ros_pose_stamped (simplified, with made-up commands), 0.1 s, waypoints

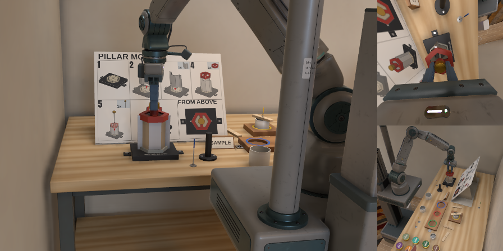R 434 321 967, -1 0 -100, -98 18 1, 27. Base. Camera -692 461 1239, 94 -20 -28, -20 -98 4
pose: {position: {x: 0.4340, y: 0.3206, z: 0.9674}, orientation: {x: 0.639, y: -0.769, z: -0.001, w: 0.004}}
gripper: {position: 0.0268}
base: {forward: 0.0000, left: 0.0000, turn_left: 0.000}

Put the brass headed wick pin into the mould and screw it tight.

pose: {position: {x: 0.4342, y: 0.3184, z: 0.9681}, orientation: {x: 0.501, y: -0.865, z: 0.003, w: 0.005}}
gripper: {position: 0.0368}
base: {forward: -0.0002, left: 0.0000, turn_left: -0.001}
